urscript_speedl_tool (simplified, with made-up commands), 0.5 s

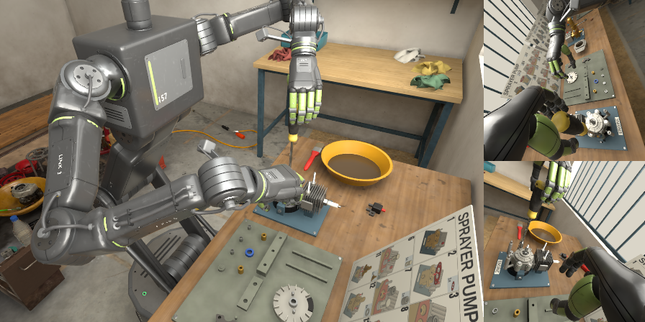R 69 463 484, 14 95 30, 83 -27 49, 46, tips 15 16 124, 23 77 125, 6 77 125, -10 40 66, -21 39 59. L 126 373 697, 1 100 1, 7 -1 100, 47, tips 15 -16 124, 21 -77 125, 4 -77 125, -12 -78 122, -28 -80 109. Base. Camera 1476, -1 60 80, 100 2 0

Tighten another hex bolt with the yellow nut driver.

right: speedl(in_tool([0.000, -0.001, 0.000, 0.00, 0.00, 0.00]), a=5)
right: rq_move(134)
right: set_thumb([0.000, 0.000, 0.000])
right: set_index([0.000, 0.000, 0.000])
right: set_middle([0.000, 0.000, 0.000])
right: set_ring([0.000, 0.000, 0.000])
right: set_little([0.000, 0.000, 0.000])
left: speedl(in_tool([-0.001, 0.000, 0.002, -0.01, 0.01, -1.62]), a=5)
left: rq_move(130)
left: set_thumb([0.000, 0.000, 0.000])
left: set_index([0.000, 0.000, 0.000])
left: set_middle([0.000, 0.000, 0.000])
left: set_ring([0.000, 0.000, 0.000])
left: set_little([0.000, 0.000, 0.000])
set_base([0.000, 0.000, 0.000])
